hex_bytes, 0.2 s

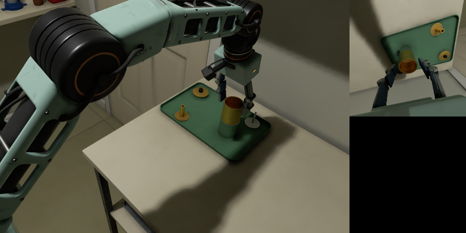R 196 495 589, 18 97 19, -70 0 71, 72. Base. Camera 629, 4 69 72, 100 -5 0

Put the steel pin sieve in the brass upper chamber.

7357DD6BD8057D88017A9800800800
